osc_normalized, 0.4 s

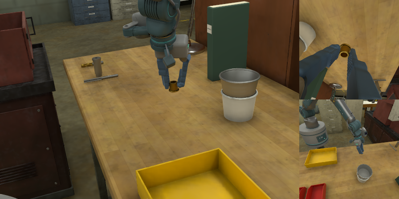R 755 27 133, 34 9 -94, -25 97 0, 23. Camera -52 -330 491, 80 42 -42, 43 -90 -7

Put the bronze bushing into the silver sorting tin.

[0.264, -0.339, 0.278, 0.002, 0.003, -0.295, 1.00]
